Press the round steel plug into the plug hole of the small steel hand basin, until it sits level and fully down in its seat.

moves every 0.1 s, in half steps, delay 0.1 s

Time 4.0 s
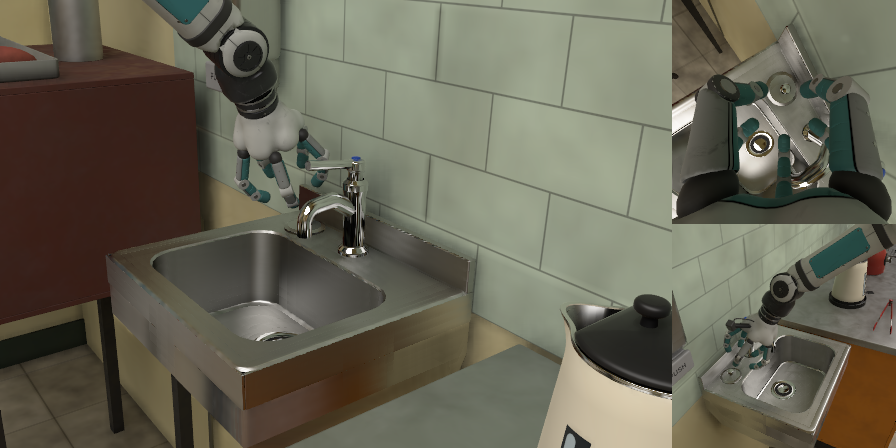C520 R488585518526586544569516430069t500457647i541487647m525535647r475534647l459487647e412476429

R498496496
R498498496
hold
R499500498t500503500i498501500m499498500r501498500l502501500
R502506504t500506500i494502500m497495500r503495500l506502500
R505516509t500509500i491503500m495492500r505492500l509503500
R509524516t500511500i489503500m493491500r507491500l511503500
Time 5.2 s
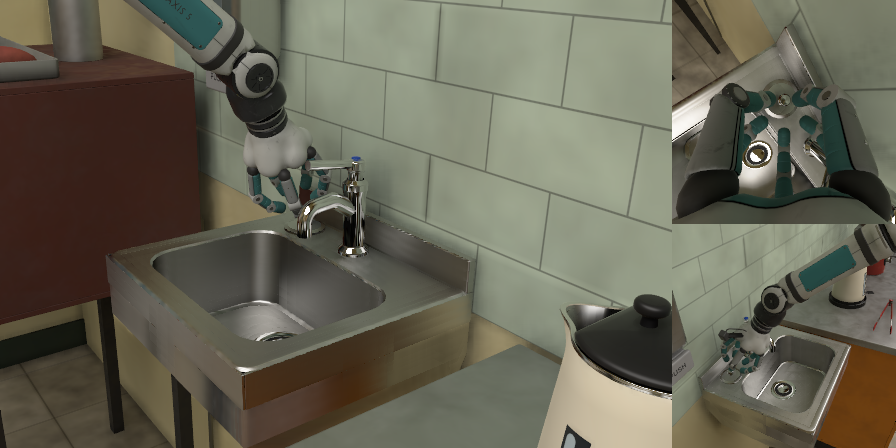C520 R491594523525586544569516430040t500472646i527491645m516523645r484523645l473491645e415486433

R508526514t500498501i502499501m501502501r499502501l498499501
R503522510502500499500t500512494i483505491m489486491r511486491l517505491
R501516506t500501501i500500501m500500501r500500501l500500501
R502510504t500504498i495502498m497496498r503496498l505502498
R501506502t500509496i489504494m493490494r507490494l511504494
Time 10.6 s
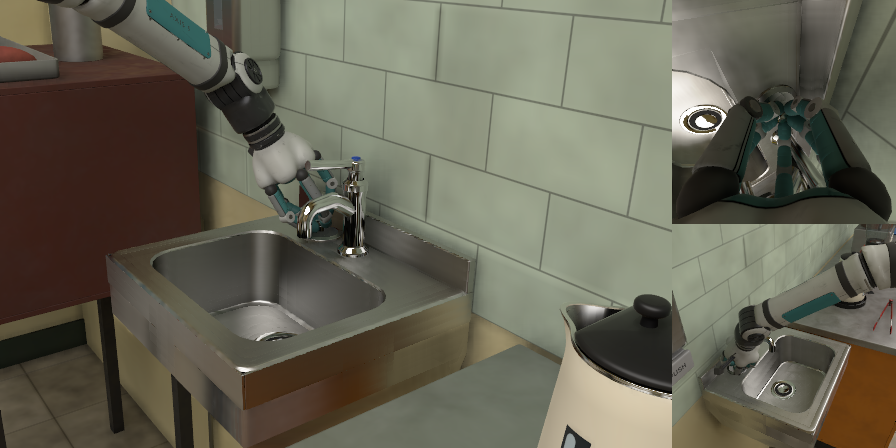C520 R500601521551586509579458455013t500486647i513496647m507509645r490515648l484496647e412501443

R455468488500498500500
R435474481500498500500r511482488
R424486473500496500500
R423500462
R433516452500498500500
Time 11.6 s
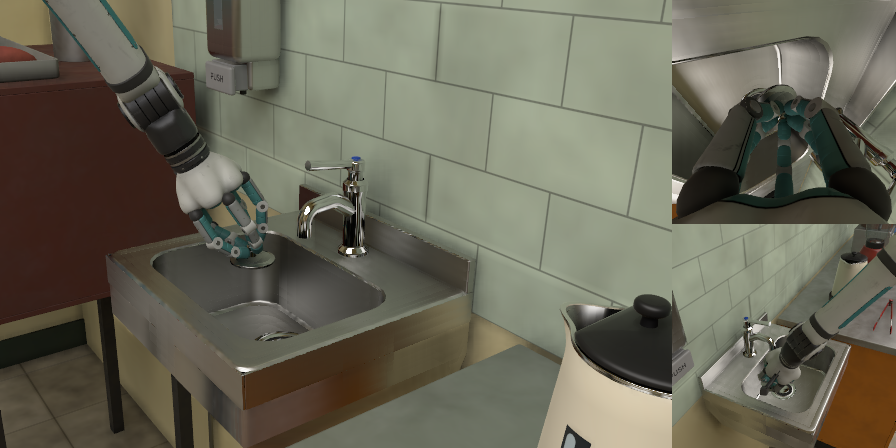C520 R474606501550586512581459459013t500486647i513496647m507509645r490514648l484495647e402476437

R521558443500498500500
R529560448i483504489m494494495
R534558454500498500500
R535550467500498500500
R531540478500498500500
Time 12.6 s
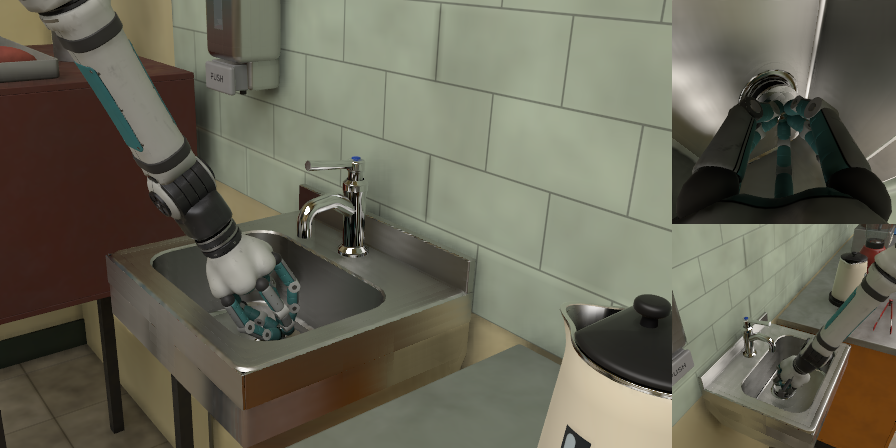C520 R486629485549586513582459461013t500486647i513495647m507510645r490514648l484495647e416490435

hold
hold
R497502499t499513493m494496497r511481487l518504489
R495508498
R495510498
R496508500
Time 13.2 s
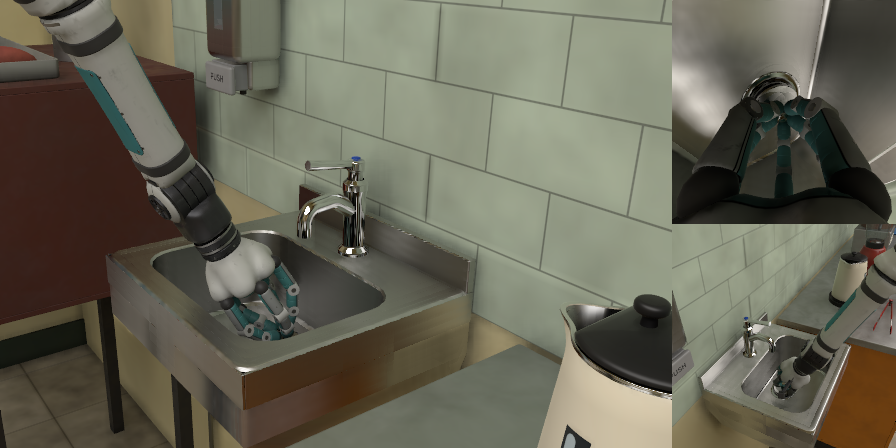C520 R486630485549586513582459461013t500486647i513495647m507510645r490514648l484495647e416491435

R497508499
R497508499
R499512498t499513492i482504488r512479486l519504489
R499514498500498500500t499515491i480505486m493493495r514477483l521504487
R498518496t499516490i478506485m492491494r515476482l523505486
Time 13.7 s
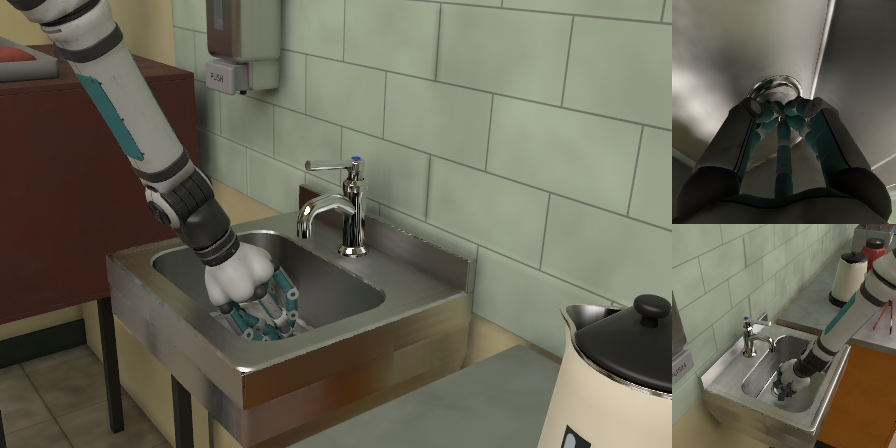C520 R486632486550586514582458461013t500487647i513496646m507510645r489514648l484495647e416493436

R498524496t499516490i477506484m491490493r515475481l524505485
R498528496i479507485m489484488r516478483l523507485
R500500500500500500500
R499498498499500503500
hold
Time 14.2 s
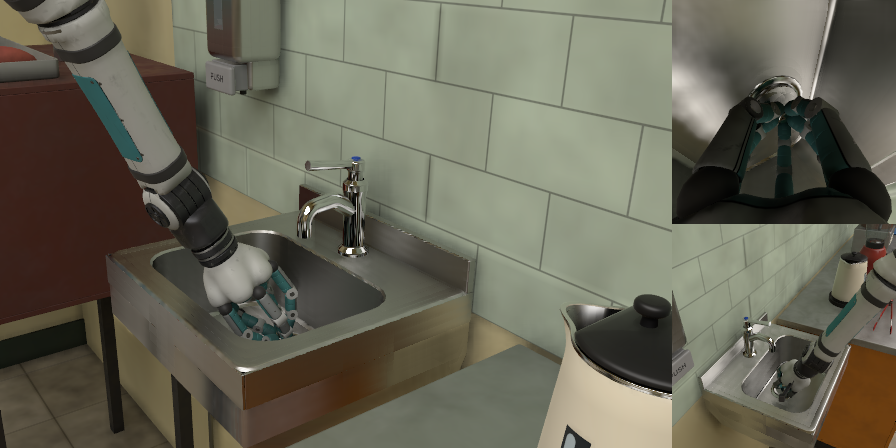C520 R486632486551585514582458462013t500487646i513496646m507510645r490515648l485496646e416493436

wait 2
R499500498
R498502496t500511494i485505491m492489493r510485490l515504492
Rt500503498i496501498m498497498r503496498l504501498
R498504496t500499500i501500500m500501500r500501500l499500500
Rm501501500
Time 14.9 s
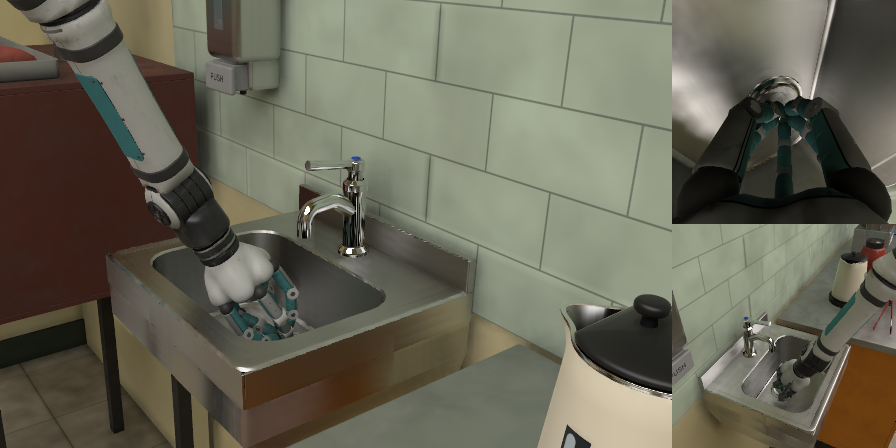C520 R486632486550585514582458462014t500486647i514496647m507511645r490516648l484496647e416493436

R498502496t500499499i500500499r500500499
Ri500499499m501501500r499500499l499499499
R500500496t500496499i503498499m503503500r498502499l497498499
R500496496t500492501i508497500m506508502r496504499l492497500
R498492496t500489501i511496500m510514503r495506499l490496501
R496486497t500488501i511496500m510515502r494507499l489496501
R495478496t500488500i511496500m508512501r494508499l489496500
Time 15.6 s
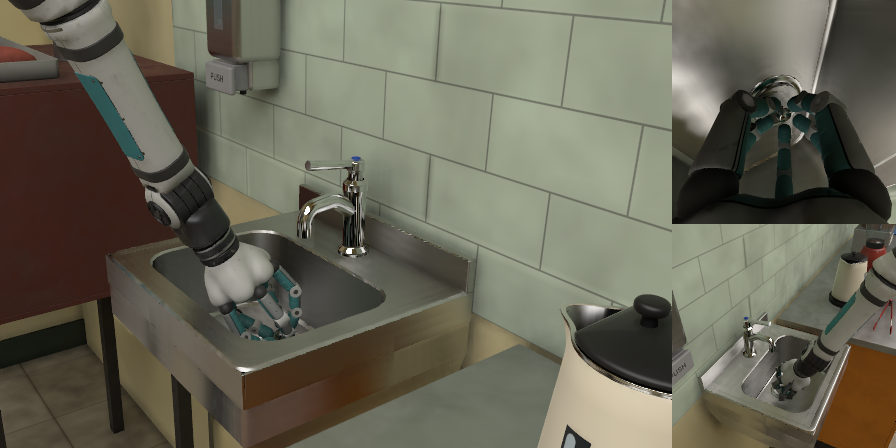C520 R486631485550586514582458462030t500478647i521493646m513518646r486520647l477493646e416492436

R493464490t500488500i511497500m507509500r494508500l489496500
R489450481t500489500i511497501m506508500r493509500l488496500
R490434469t500490500i510497500m506508500r494508500l490496500
R492424461m503505500l494498500
R500418459m501502500l498499500
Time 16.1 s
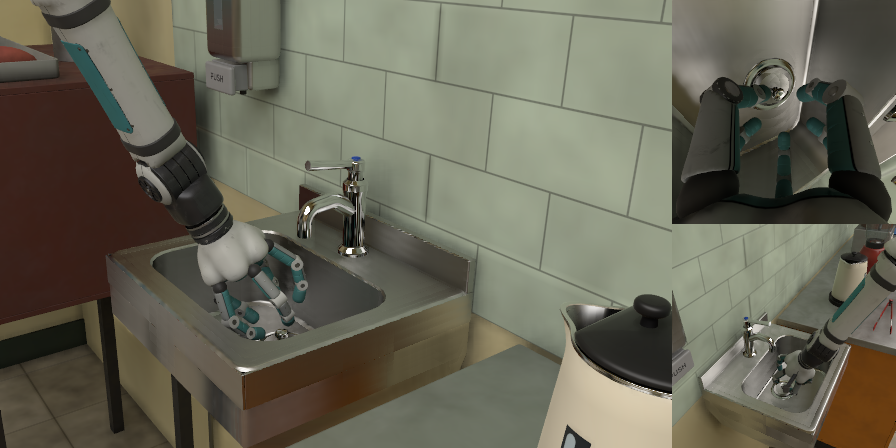C520 R484620482550586514582458462063t500461647i537488647m524533646r477532647l461488646e413482432

R510418460i502499500
R518418465
R520422471
R523434479
R520448487
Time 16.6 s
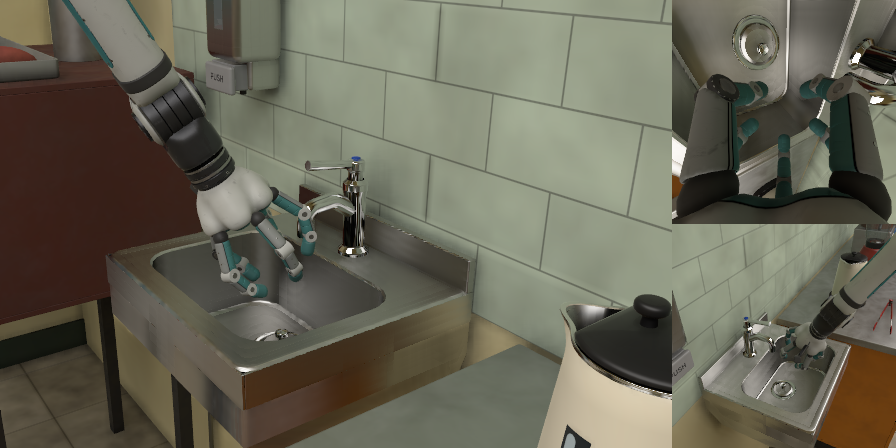C520 R487599472550586514583458462070t500457647i541487646m525535647r475534646l459487646e409465420

R517462493498500501500
R510474497
R504486498
hold
hold
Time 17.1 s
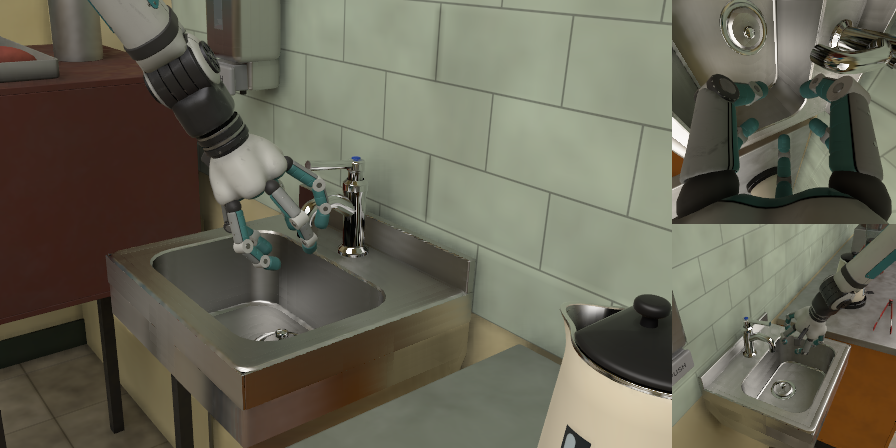C520 R491590471549586514583459462070t500457647i541487646m525535647r475534646l459487646e407461416

hold
hold
R499498498
hold
hold
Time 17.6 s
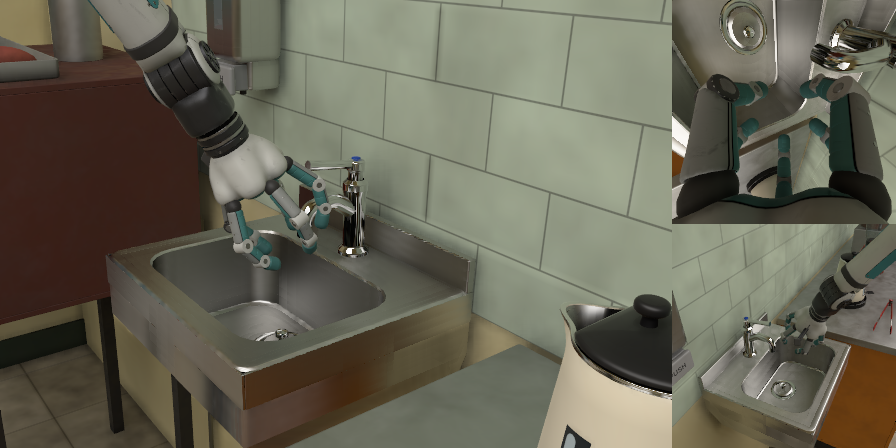C520 R491590471549586514583459462070t500457647i541487646m525535647r475534646l459487646e407461416

hold
hold
hold
hold
hold
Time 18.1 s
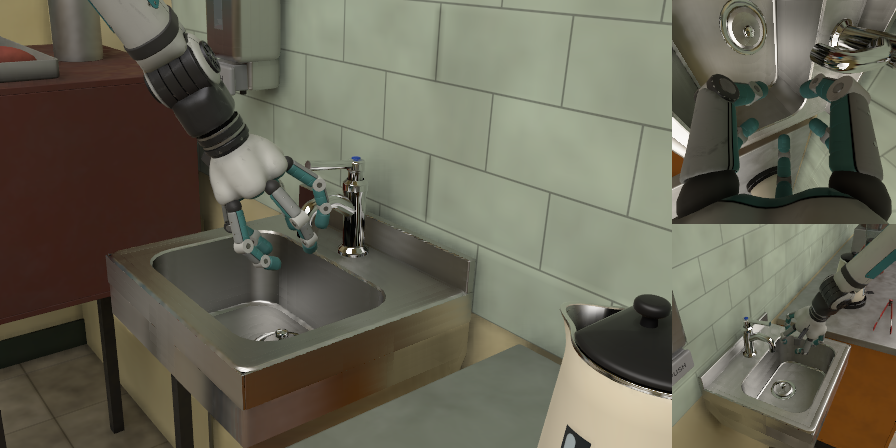C520 R491590471549586514583459462070t500457647i541487646m525535647r475534646l459487646e407461416

done
